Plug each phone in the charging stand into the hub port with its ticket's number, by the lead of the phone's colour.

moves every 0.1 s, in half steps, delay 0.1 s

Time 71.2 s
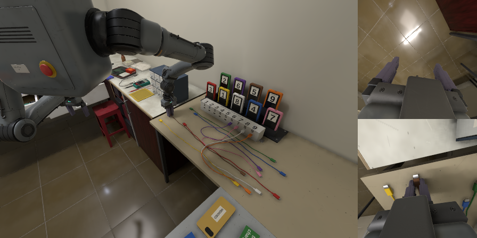C539 R471674472500600499579500561015e517565430 L329656457500600500599500483094e331607367

R511482498500510500500
R521472497500518500500e521478488
R534466494500526500500
R547470489500534500500
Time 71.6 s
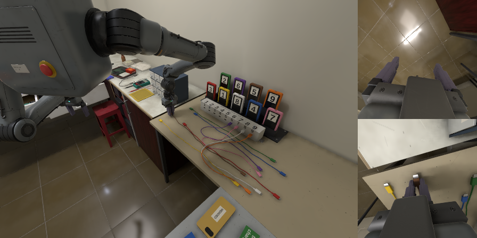C539 R474671471500600499583500555015e520563429 L329656457500600500599500483094e331607367

R560480479500536500500
R567490472500538500500
R571498470500538500500
R572500472500538500500
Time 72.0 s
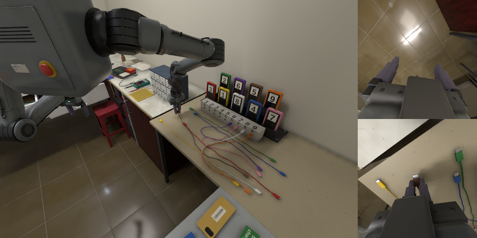C539 R486666467500600500595500531015e527558419 L329656457500600500599500483094e331606367

R571500470500538500500
R571500470500538500500
R572502469500538500500
R573502471500538500500e520478458
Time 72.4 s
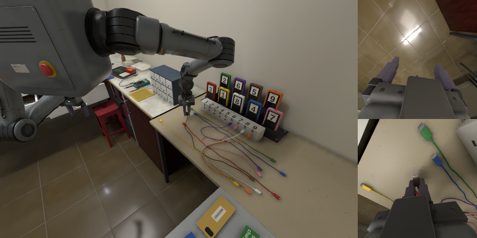C539 R501666460500600500600500502015e533555408 L329656457500600500599500483094e331606367

R572500472500538500500e517476462
R572500472500536500500
R571500470500536500500
R571500470500538500500
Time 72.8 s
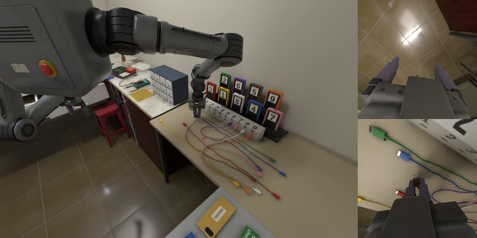C539 R517666454500600500596500473015e537551399 L329656457500600500599500483094e331606367

R572500472500538500500
R573500471500538500500
R571500470500538500500
R566502473500534500500
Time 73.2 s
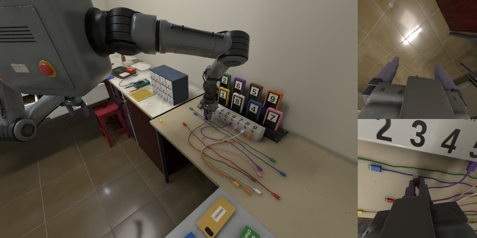C539 R533666447499600500585501447015e539548392 L329656457500600500599500483094e331606367

R560502476499530498500
R549502481499526498500
R538504485500520500500
R526504489500514500500
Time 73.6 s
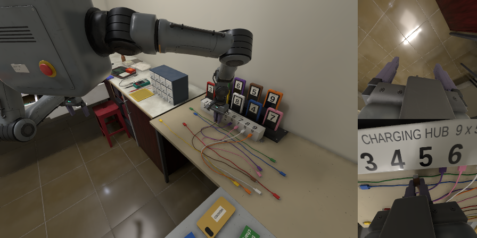C539 R546667441500600500570500428015e539546388 L329656457500600500599500483094e331606367

R515502494500510500500
R508502498
hold
hold
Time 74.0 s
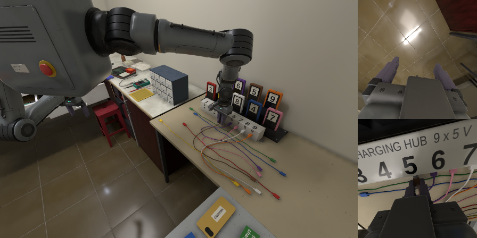C539 R550667440500600500564500423015e539546387 L329656457500600500599500483094e331606367

hold
R503500505
R506500510
R509500511
R509498511
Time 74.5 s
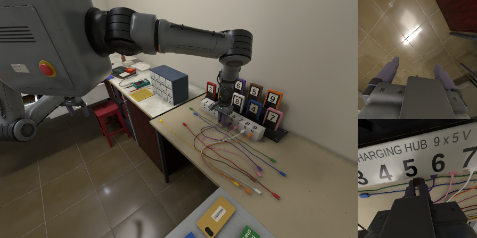C539 R551667441500600500564500423015e539547388 L329656457500600500599500483094e331606367

R512496512503500498500
R514494515505502497500
R521490520507502496500
R527486526508502493500
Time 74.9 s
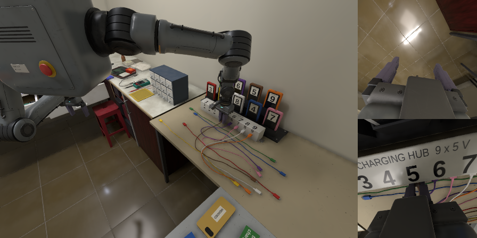C539 R553667443500600501563500423015e539547389 L329656457500600500599500483094e331606367

R530482531509502492500
R532478535511502491500
R529478530
R526480529
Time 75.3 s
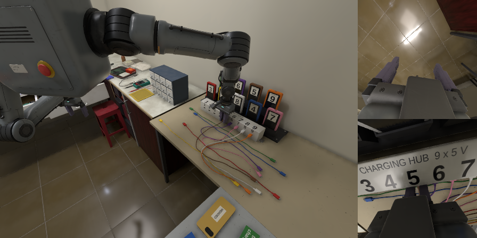C539 R554667444501600502563501422015e539548390 L328656456500600500599500483094e331606367

R513488514502500496500
R499498498497498502500
R495500496497498502500
hold
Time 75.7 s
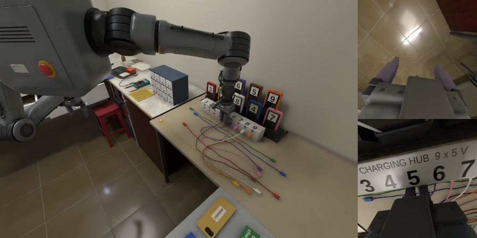C539 R554667444500600500563500423015e539548390 L329656457500600500599500483094e331606367

hold
R496500498499500503500
hold
hold
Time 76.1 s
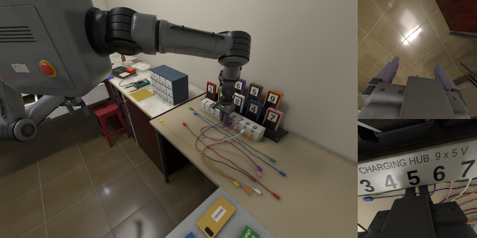C539 R554667444500600500564500423015e539548390 L329656457500600500599500483094e331606367

R496500498500500500510
R495500496498500501507
hold
hold
hold
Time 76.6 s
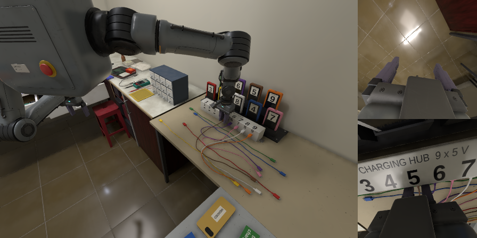C539 R553667443499600500563500423025e539548390 L329656457500600500599500483094e331606367

hold
hold
hold
R500502500
hold
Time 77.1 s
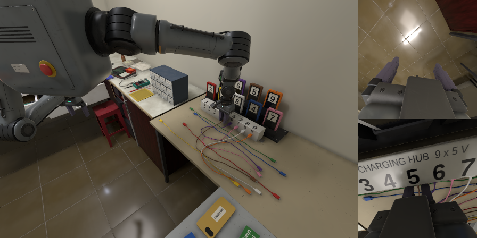C539 R553667443499600500563500423022e539548390 L329656457500600500599500483094e331606367

R500500500
R500498500
R500488500
R497476499502498499500
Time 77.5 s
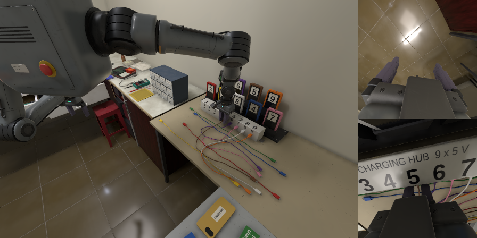C539 R553667443499600499563500423022e539548390 L329656457500600500599500483094e331606367

R492462502502492499500
R483452507500484500500
R474462515500474500500
R470482520500468500500
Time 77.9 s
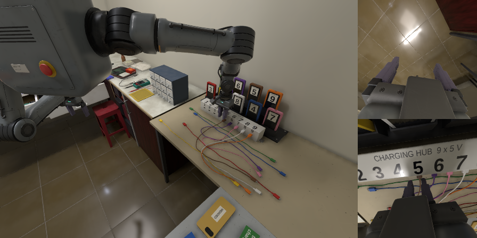C539 R551658444499600500570501429022e540544387 L329656457500600500599500483094e331606367

R467494524500466500500e499500519
R467500524498464501500
R468500525500464500500
R468502521500464500500
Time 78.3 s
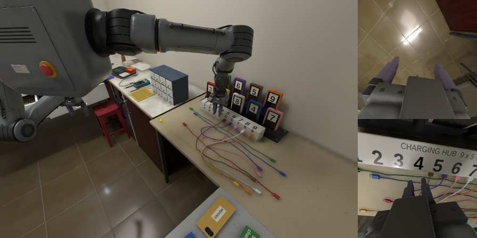C539 R544657449499600500587500450022e540544390 L329656457500600500599500483094e330607367

R467500524500464500500
R468500525500464500500
R468500525500464500500
R469502523500464500500
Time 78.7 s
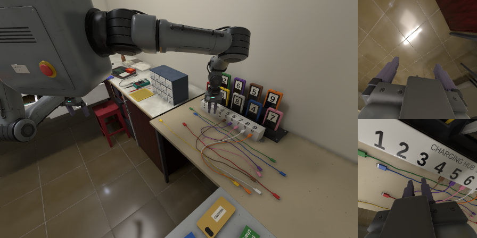C539 R537657455499600500597500476022e539545394 L329656457500600500599500483094e330607367

R468502521500464500500
R468502521500464500500
R469500523500466500500
R470502524500466500500
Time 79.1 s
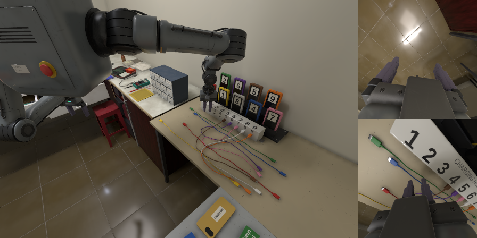C539 R530658460500600500600500503022e538547399 L329656457500600500599500483094e330607367

R470504524500464500500
R469506523500464500500
R470508520500464500500e491502528
R471512522500464500500
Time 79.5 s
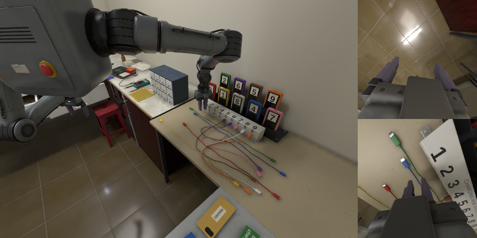C539 R523658465500600499595500530022e536549404 L329656457500600500599500483094e330607367

R474514522502466499500
R475516517502470499500
R478514513500474500500
R484510512500478500500
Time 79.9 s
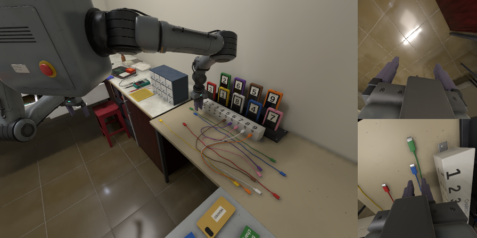C539 R518662469500600500585500553022e534551410 L329656457500600500599500483094e330607367

R490506511500484500500
R494504506500492500500
R497502502500496500500
R498502501
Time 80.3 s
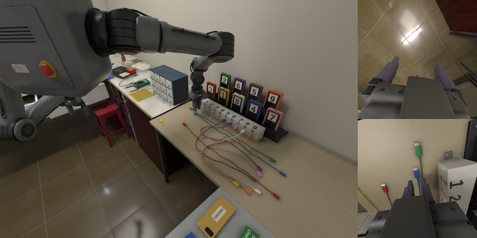C539 R516663471500600500579500561022e532552413 L329656457500600500599500483094e331607367

hold
hold
R500506500
R500514500
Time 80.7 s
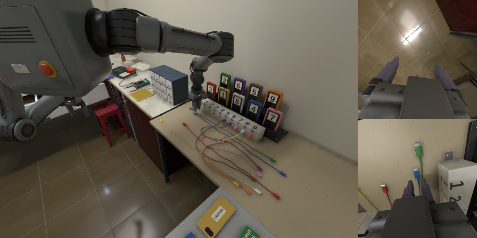C539 R516663471500600500579500561022e532552413 L329656457500600500599500483094e331607367

R500526500500502500500
R499534498
R497534499
R500530500
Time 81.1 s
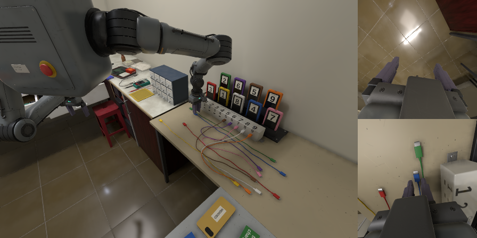C539 R515669471500600500580500561022e531555414 L329656457500600500599500483094e331607367

R502520499
R500512500
hold
hold
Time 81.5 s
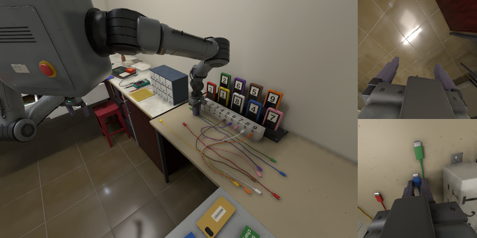C539 R515673471500600500579500561022e530557415 L329656457500600500599500483094e331607367

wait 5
R502500499500500500478
hold
hold
hold
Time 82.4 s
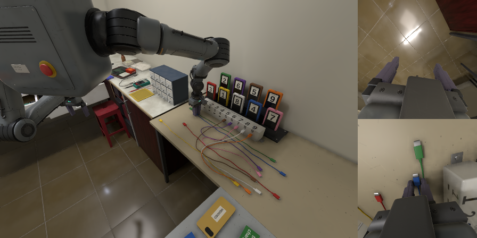C539 R516673471500600500579500561022e530557415 L329656457500600500599500483094e331607367

hold
hold
hold
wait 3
R500496500500506500500
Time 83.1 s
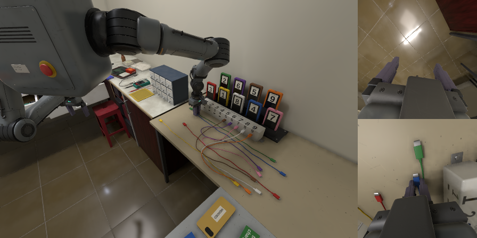C539 R516673471500600500579500561015e530557415 L329656457500600500599500483094e331607367

R502490499500510500500
R505484497500518500500
R507480496500526500500
R509478492500532500500
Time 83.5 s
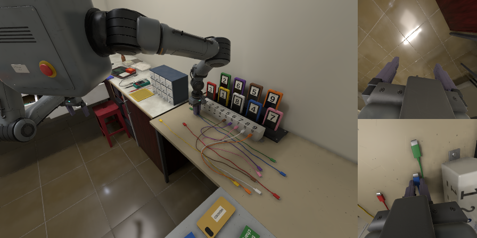C539 R516671471500600500584500554015e530556414 L329656457500600500599500483094e331607367

R512478488500536500500
R515482486500538500500
R519488482500538500500
R523492480500536500500e511488480
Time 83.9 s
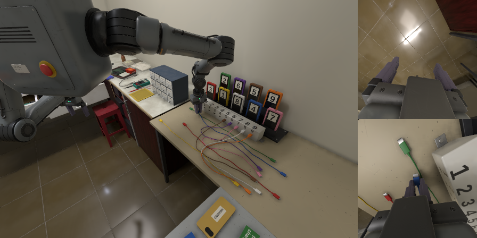C539 R519667468501600500595500530015e533555410 L329656457500600500599500483094e331607367

R525496476500536500500e511488480
R525500476500538500500e509494476
R525500476500538500500e509492476
R525500476500538500500
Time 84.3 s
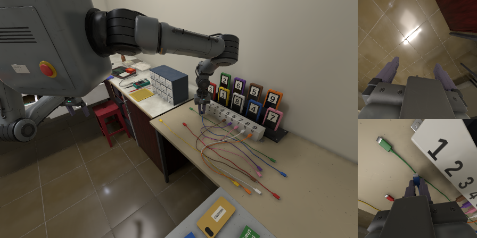C539 R524666463501600500600499502015e535553405 L329656457500600500599500483094e331607367

R527500475500538500500
R526502473500538500500
R527502475500536500500
R527500475500536500500
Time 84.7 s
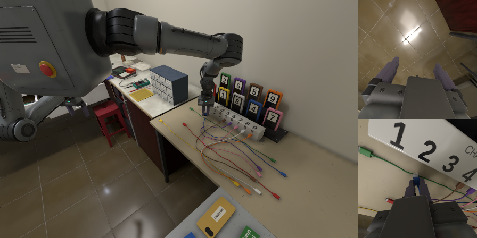C539 R529666458501600500596499473015e537551400 L329656457500600500599500483094e331607367

R528500477500538500500
R528500477500538500500
R527500479500536500500
R527500482500534500500
